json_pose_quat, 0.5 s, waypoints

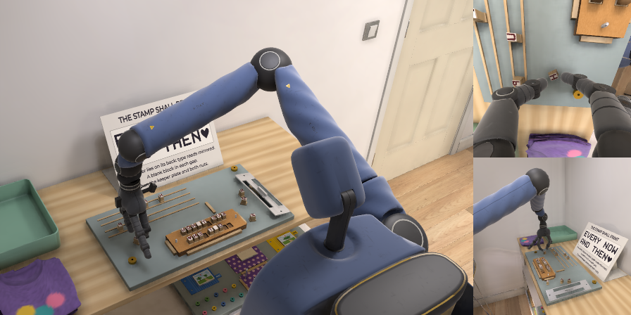R 692 185 74, -1 0 -100, -100 -3 1, 73, tips 0 -20 177, 15 25 178, -15 126 155. Base. Camera -498 650 1310, 66 -46 -60, -54 -84 6
{"arm": {"position": [0.692, 0.185, 0.074], "rotation": [0.003, 0.719, -0.695, -0.002], "gripper": 0.073, "thumb": [0.000, -0.020, 0.177], "index": [0.015, 0.025, 0.178], "middle": [-0.015, 0.126, 0.155]}, "base": [0.000, 0.000, 0.000]}

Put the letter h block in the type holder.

{"arm": {"position": [0.691, 0.187, 0.056], "rotation": [0.001, 0.729, -0.685, -0.001], "middle": [-0.015, 0.126, 0.156]}}
